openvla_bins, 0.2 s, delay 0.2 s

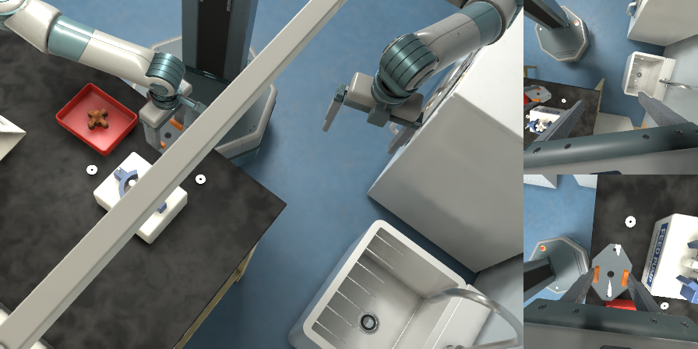R -233 -105 1341, -13 38 91, -59 71 -38, 75. L 198 -79 1094, -13 38 91, 94 33 0, 128. Camera 1282, 13 -38 -92

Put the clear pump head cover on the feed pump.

127 133 96 128 128 128 127 128 128 128 128 128 128 255
